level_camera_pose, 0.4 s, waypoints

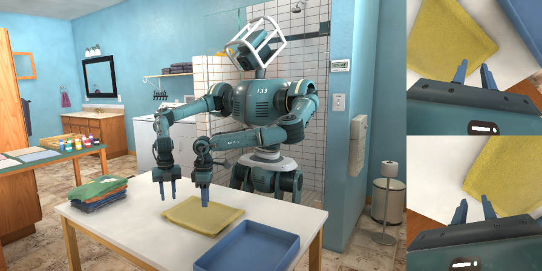R -163 448 1023, 0 100 -1, 98 0 21, 32. L -15 437 937, 0 100 0, -15 0 -99, 31. Base. Camera 1382, -1 20 98, 100 5 0
R459612506500600499598500521032 L496609484500600500485500401031 B500500500

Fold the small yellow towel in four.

B500452500
